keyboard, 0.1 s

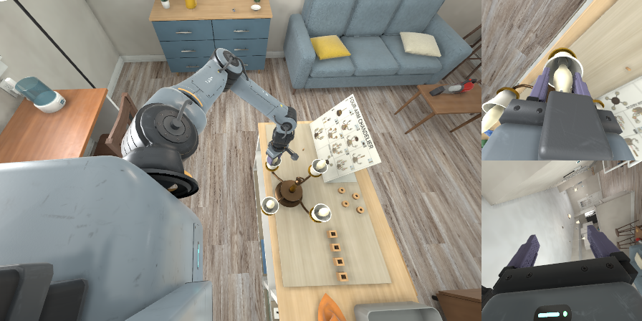R 452 243 -420, 98 -18 3, 16 95 26, 94. L 169 818 417, 1 100 0, 80 0 60, 46. Base. Head 85 63. Camera 1803, 0 89 45, 100 0 0

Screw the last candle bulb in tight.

L> r7
